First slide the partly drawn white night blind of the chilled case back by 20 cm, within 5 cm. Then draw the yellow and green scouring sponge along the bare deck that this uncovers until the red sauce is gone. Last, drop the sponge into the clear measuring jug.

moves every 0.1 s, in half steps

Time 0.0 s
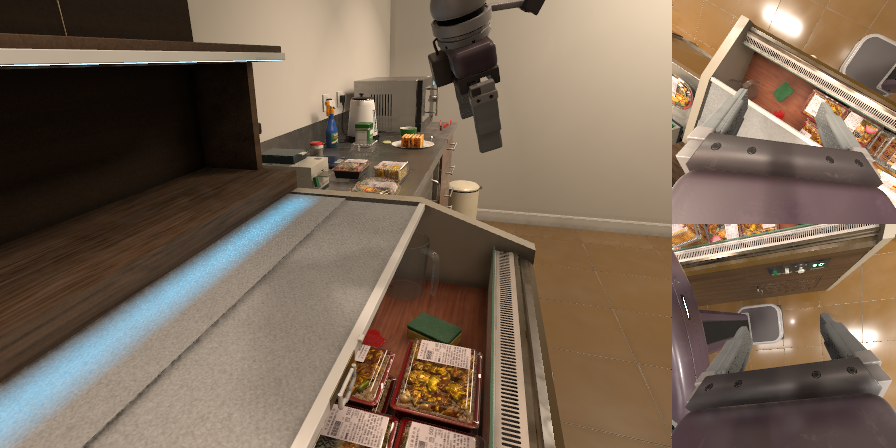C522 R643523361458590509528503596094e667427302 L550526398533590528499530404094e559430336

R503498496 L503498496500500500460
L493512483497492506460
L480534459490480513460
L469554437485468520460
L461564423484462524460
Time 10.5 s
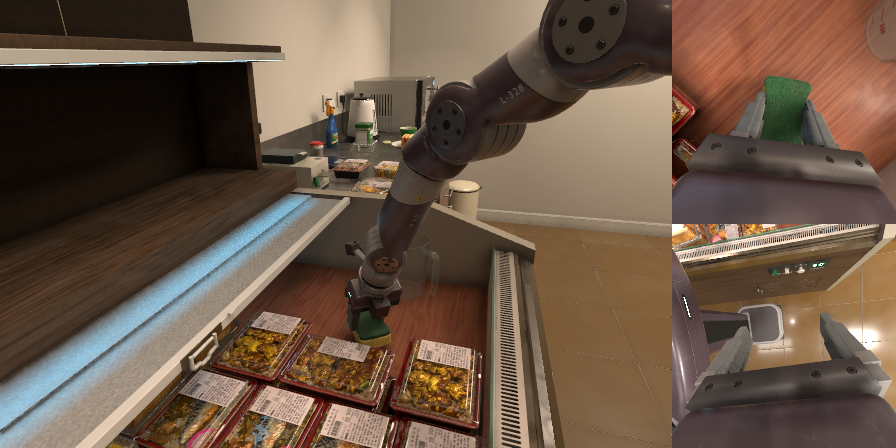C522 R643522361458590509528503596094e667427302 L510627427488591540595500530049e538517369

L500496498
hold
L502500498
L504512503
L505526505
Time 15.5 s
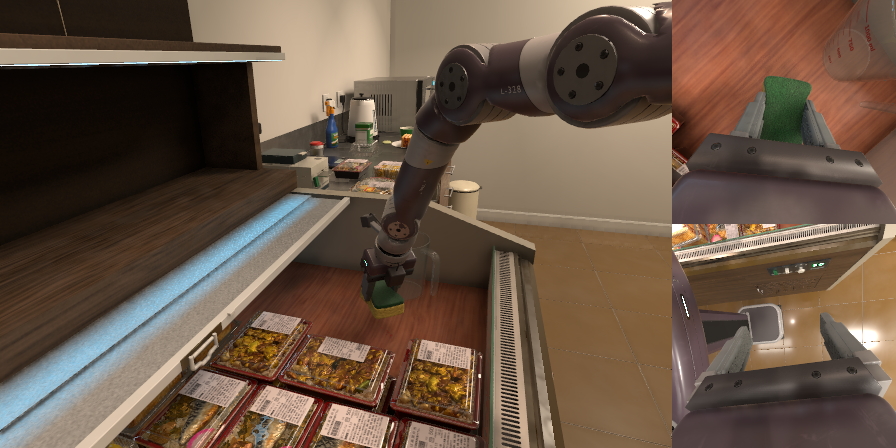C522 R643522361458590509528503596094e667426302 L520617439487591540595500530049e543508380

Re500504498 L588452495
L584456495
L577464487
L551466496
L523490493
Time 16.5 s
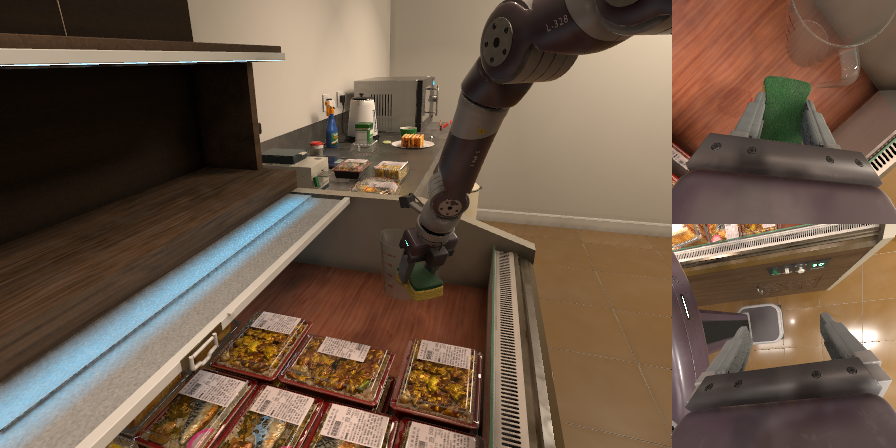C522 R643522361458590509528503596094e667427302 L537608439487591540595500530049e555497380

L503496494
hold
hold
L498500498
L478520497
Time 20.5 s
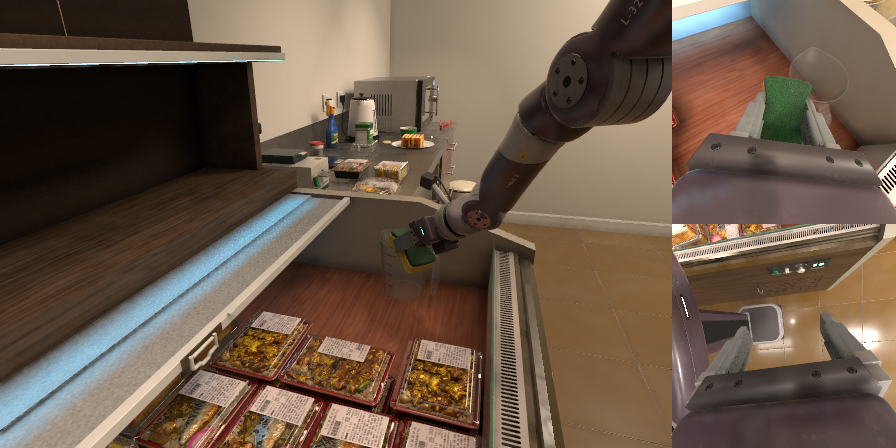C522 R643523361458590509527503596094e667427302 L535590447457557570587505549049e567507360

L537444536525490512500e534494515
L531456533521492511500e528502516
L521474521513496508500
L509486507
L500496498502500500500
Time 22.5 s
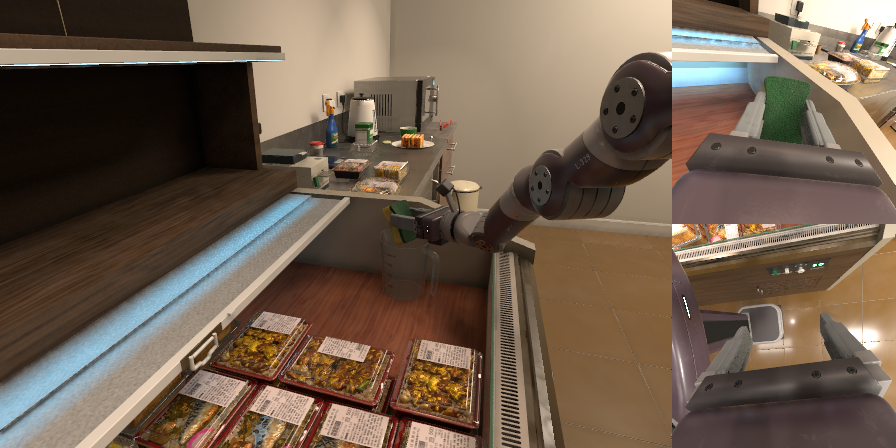C522 R643523361458590509528503596094e667427302 L534588476436513576576500565049e574539376

hold
L502496498500500502539
hold
hold
hold
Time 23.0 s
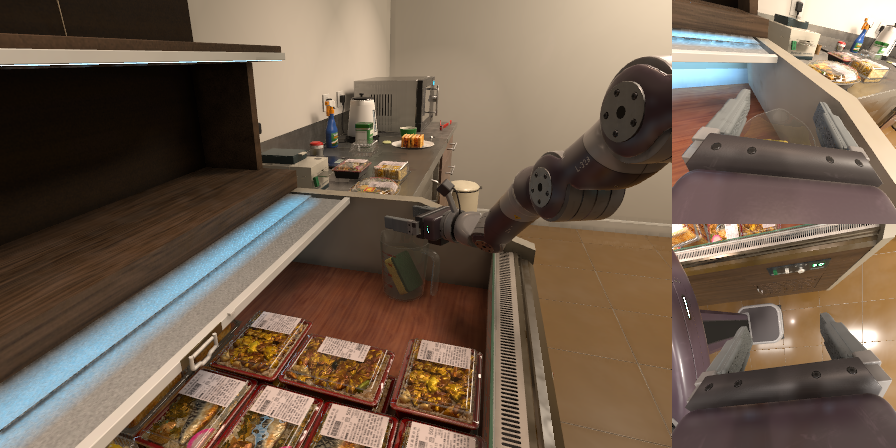C522 R643523361458590509528503596094e667427302 L534588476436513575576501565088e574540376

hold
L501496496
L501496494
Re500502502 L511488479e505462507
Re500504502 L524476459e513428506
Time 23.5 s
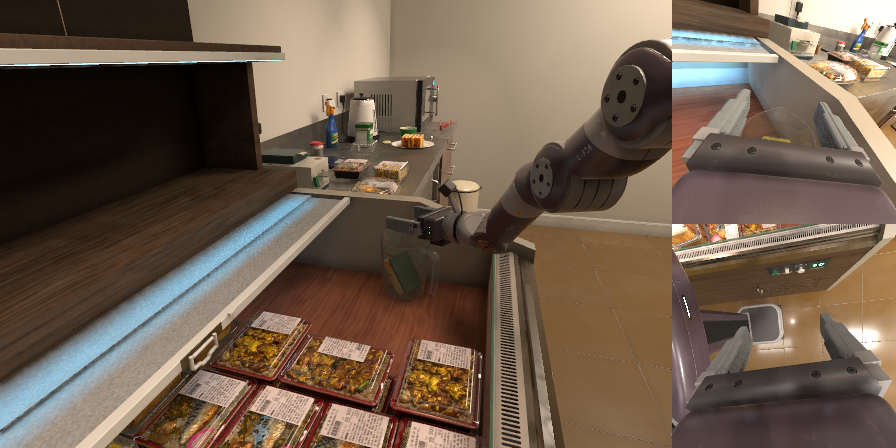C522 R643523361458590509528503596094e667427302 L535587474436512576576500565088e575537377

Re500504502 L533464444e518412501
L536460437
L539454433
L541448431
L539448433
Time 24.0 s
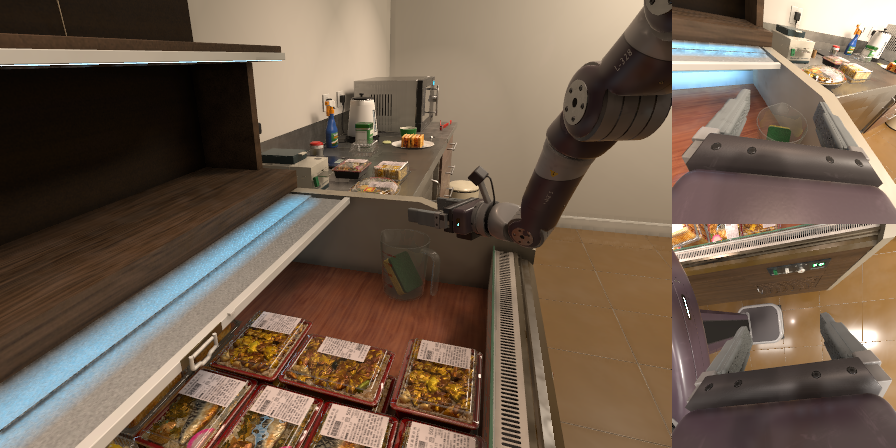C522 R643523361458590509527503596094e667427302 L545576457436513576577500564088e580514375

L536450437
L530458446
L523466457502498500500
L514478474
hold
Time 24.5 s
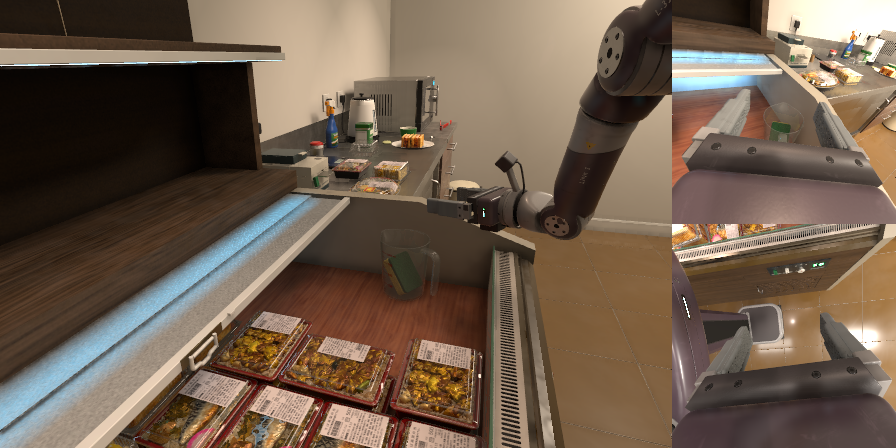C522 R643522361458590509528503596094e667427302 L551568447436512576576500564088e585501370

hold
hold
hold
hold
hold
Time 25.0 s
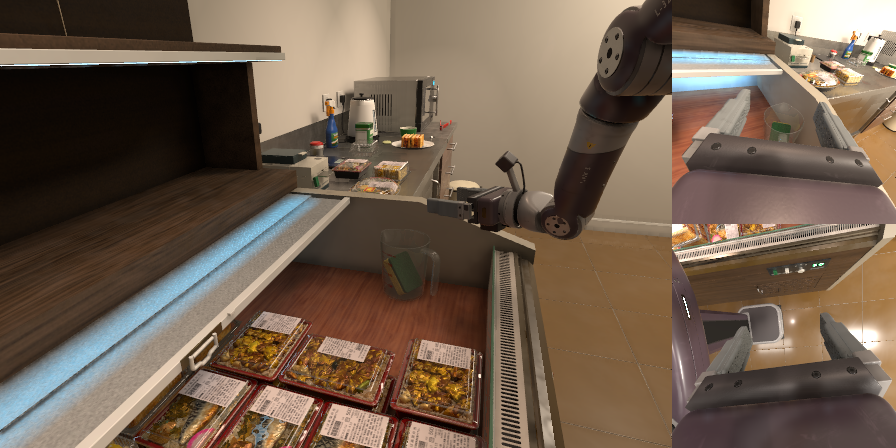C522 R643522361458590509528503596094e667427302 L551568447436512576576500565088e585500370

hold
hold
hold
hold
hold
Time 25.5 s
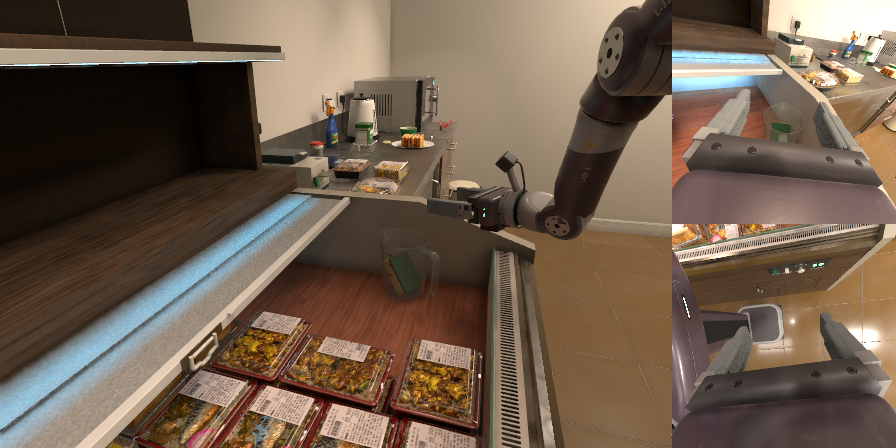C522 R643523361458590509528503596094e667427302 L551568447436512576576500565088e585500370

hold
hold
hold
hold
hold
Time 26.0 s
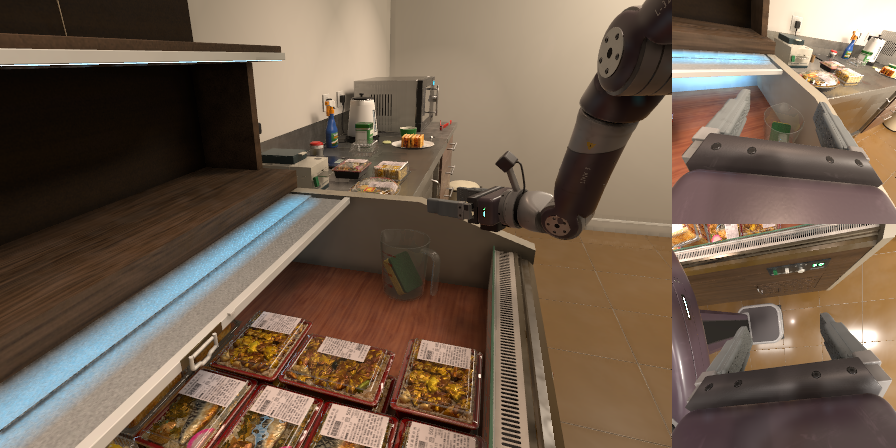C522 R643523361458590509528503596094e667427302 L551568447436512576576500565088e585500370

done
